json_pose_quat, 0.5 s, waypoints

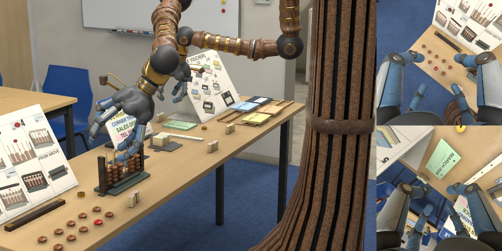R 540 -376 159, 29 -27 -92, 54 84 -8, 57, tips 0 -38 179, 39 0 179, 0 39 179, -39 0 179. L 585 513 241, 56 13 -82, 72 -56 41, 106, tips 0 63 179, 63 0 179, 0 -63 179, -63 0 179. Base. Camera 189 2066 772, 10 -95 -29, -99 -11 -1
{"right": {"position": [0.540, -0.376, 0.159], "rotation": [0.181, 0.271, 0.941, -0.093], "gripper": 0.057, "thumb": [0.000, -0.038, 0.179], "index": [0.039, 0.000, 0.179], "middle": [0.000, 0.039, 0.179], "ring": [-0.039, 0.000, 0.179]}, "left": {"position": [0.585, 0.513, 0.241], "rotation": [0.085, 0.833, 0.463, 0.291], "gripper": 0.106, "thumb": [0.000, 0.063, 0.179], "index": [0.063, 0.000, 0.179], "middle": [0.000, -0.063, 0.179], "ring": [-0.063, 0.000, 0.179]}, "base": [0.000, 0.000, 0.000]}

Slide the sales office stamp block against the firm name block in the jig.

{"right": {"position": [0.571, -0.433, 0.143], "rotation": [-0.014, 0.073, 0.973, -0.220], "gripper": 0.054, "thumb": [0.000, -0.036, 0.179], "index": [0.037, 0.000, 0.179], "middle": [0.000, 0.037, 0.179], "ring": [-0.037, 0.000, 0.179]}}
